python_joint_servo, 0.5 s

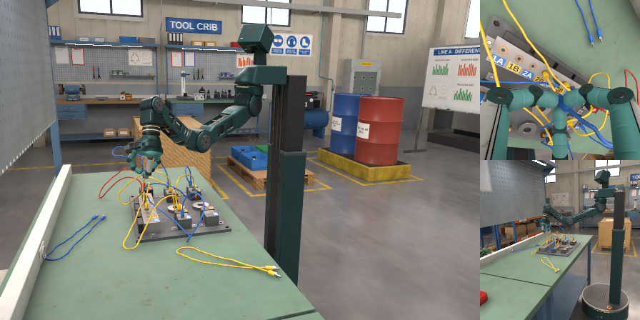R joints -35 63 68 19 -112 122, 559 321 1044, 21 -26 -94, 14 -95 29, 10, tips 0 -12 135, 12 7 136, -13 7 137. Torso joints 626. Base. Camera 570 1611 1414, -27 -93 -24, -96 27 2
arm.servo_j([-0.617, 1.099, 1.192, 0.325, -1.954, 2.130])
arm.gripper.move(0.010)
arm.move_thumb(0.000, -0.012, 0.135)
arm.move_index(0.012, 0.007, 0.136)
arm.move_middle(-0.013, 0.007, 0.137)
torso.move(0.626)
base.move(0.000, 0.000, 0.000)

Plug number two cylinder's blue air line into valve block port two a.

arm.servo_j([-0.726, 1.147, 0.655, 0.128, -1.772, 1.801])
arm.gripper.move(0.000)
arm.move_thumb(0.000, -0.011, 0.135)
arm.move_index(-0.003, 0.002, 0.125)
arm.move_middle(0.002, 0.002, 0.125)
